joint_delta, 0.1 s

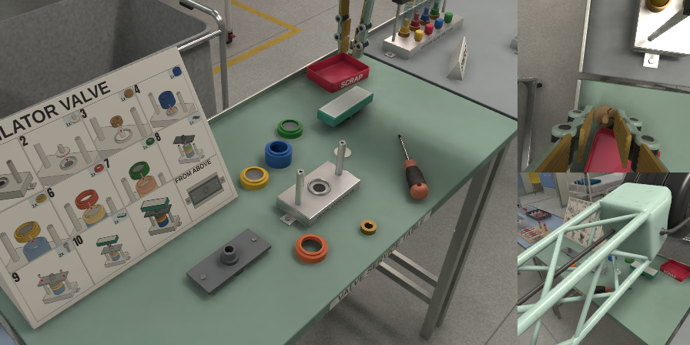R joints 1 71 38 0 71 89, 1117 -24 38, 0 0 -100, -100 1 0, 34. Torso joints 156. Camera 379 1066 736, 53 -54 -66, -71 -70 0

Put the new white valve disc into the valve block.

R497485509500506503500
